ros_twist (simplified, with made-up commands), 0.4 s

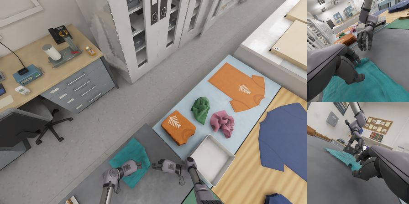R 139 -30 831, 6 66 -75, 27 72 65, 32, tips 17 38 125, 24 85 126, 5 85 125, -11 40 66, -27 37 59. L 136 117 868, -8 -25 -96, -52 84 -17, 36, tips 15 -22 125, 23 -72 125, 5 -72 126, -11 -40 66, -27 -38 59. Base. Camera 220 -2 1819, 41 -1 -91, -3 -100 0

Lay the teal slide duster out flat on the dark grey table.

right_twist: {linear: {x: 0.000, y: 0.000, z: 0.000}, angular: {x: 0.00, y: 0.00, z: 0.00}}
right_gripper: {position: 0.033}
right_thumb: {thumb_x: 0.000, thumb_y: 0.000, thumb_z: 0.000}
right_index: {index_x: 0.000, index_y: 0.000, index_z: 0.000}
right_middle: {middle_x: 0.000, middle_y: 0.000, middle_z: 0.000}
right_ring: {ring_x: 0.000, ring_y: 0.000, ring_z: 0.000}
right_little: {little_x: 0.000, little_y: 0.000, little_z: 0.000}
left_twist: {linear: {x: -0.004, y: -0.029, z: -0.019}, angular: {x: 0.06, y: 0.02, z: 0.00}}
left_gripper: {position: 0.036}
left_thumb: {thumb_x: 0.000, thumb_y: 0.000, thumb_z: 0.000}
left_index: {index_x: 0.000, index_y: 0.000, index_z: 0.000}
left_middle: {middle_x: 0.000, middle_y: 0.000, middle_z: 0.000}
left_ring: {ring_x: 0.000, ring_y: 0.000, ring_z: 0.000}
left_little: {little_x: 0.000, little_y: 0.000, little_z: 0.000}
cmd_vel: {linear: {x: 0.000, y: 0.000}, angular: {z: 0.000}}
